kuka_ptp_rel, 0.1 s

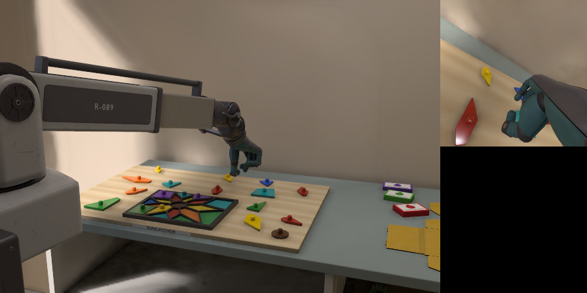R joints 4 79 187 -2 -43 3, 814 -42 61, -1 0 -100, 99 -10 -1, 8, tips 18 28 104, 18 67 105, 6 35 85, -9 32 78, -18 32 70. Torso joints 685. Base. Camera -396 -684 489, 83 49 -24, 51 -86 0

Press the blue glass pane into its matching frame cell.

PTP_REL {A1 0.60, A2 0.16, A3 20.0, A4 0.53, A5 -0.15, A6 -0.87}
GRIP(8.5)
